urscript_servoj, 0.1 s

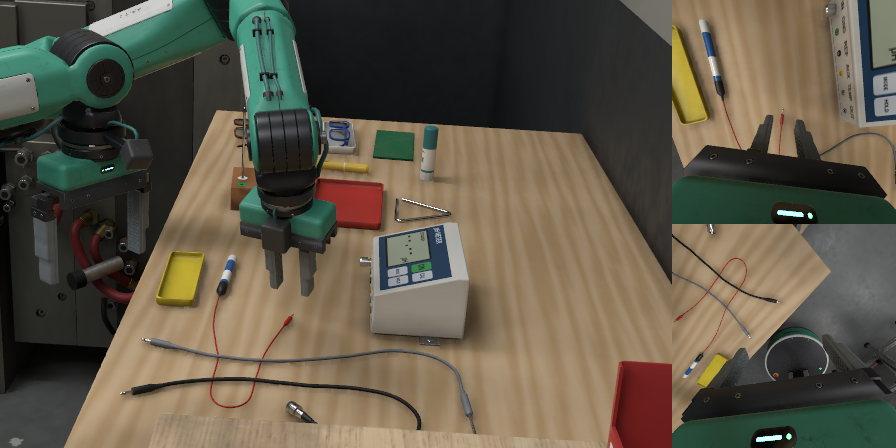R joints 110 15 -89 86 -71 97 -107, 572 12 157, 0 0 -100, 0 -100 0, 110. L joints -57 146 51 89 112 -87 150, 628 282 59, -9 24 -97, 96 29 -2, 32. Torso joints 421. Camera 1460 -709 659, -57 73 -37, 77 63 6
servoj([1.9157, 0.2540, -1.5515, 1.4947, -1.2468, 1.6992, -1.8756]) # right
rq_move(0) # right
servoj([-0.9908, 2.5568, 0.8930, 1.5530, 1.9521, -1.5100, 2.6146]) # left
rq_move(181) # left
set_torso([0.421])

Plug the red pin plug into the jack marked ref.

servoj([1.9145, 0.2548, -1.5520, 1.4975, -1.2477, 1.6974, -1.8742]) # right
servoj([-1.0498, 2.5546, 0.9765, 1.5278, 1.9087, -1.5654, 2.7143]) # left
set_torso([0.423])
